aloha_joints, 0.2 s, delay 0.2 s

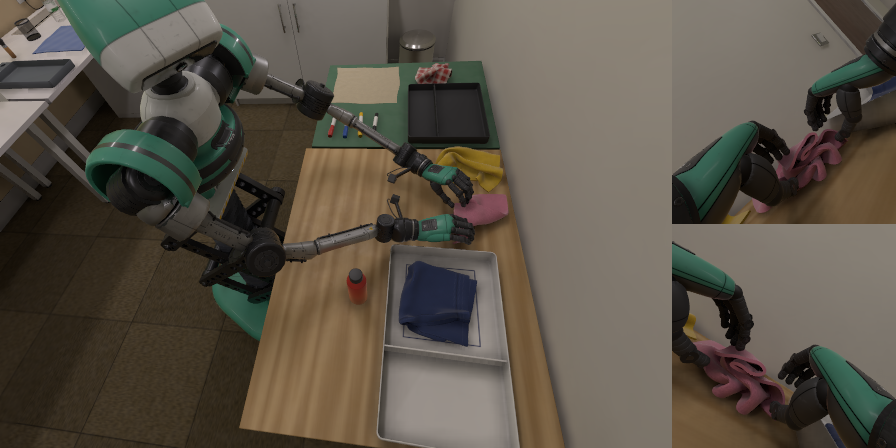R joints 41 3 -41 54 -72 -24 103, 718 -33 45, 72 10 -69, 69 3 72, 33, tips 15 23 124, 21 71 125, 4 71 125, -12 72 121, -27 74 109. L joints 55 20 -65 43 14 24 40, 715 75 49, 59 -45 -67, -54 39 -75, 34, tips 15 -22 124, 21 -71 125, 4 -72 125, -13 -72 122, -28 -74 109. Torso joints 251. Base. Camera 532 -582 876, -17 55 -82, 98 15 -10
[0.968, 0.353, -1.141, 0.747, 0.242, 0.410, 0.704, 0.36, 0.015, -0.022, 0.124, 0.021, -0.071, 0.125, 0.004, -0.072, 0.125, -0.013, -0.072, 0.122, -0.028, -0.074, 0.109, 0.712, 0.059, -0.714, 0.934, -1.260, -0.421, 1.795, 0.35, 0.015, 0.023, 0.124, 0.021, 0.071, 0.125, 0.004, 0.071, 0.125, -0.012, 0.072, 0.121, -0.027, 0.074, 0.109, 0.251, 0.000, 0.000, 0.000]

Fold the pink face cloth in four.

[1.009, 0.284, -1.161, 0.627, 0.232, 0.449, 0.725, 0.36, 0.015, -0.022, 0.125, 0.021, -0.071, 0.125, 0.004, -0.072, 0.125, -0.013, -0.072, 0.122, -0.028, -0.075, 0.109, 0.753, 0.038, -0.722, 0.860, -1.311, -0.411, 1.864, 0.34, 0.015, 0.023, 0.124, 0.021, 0.070, 0.125, 0.004, 0.071, 0.125, -0.012, 0.072, 0.121, -0.027, 0.074, 0.109, 0.251, 0.000, 0.000, 0.000]
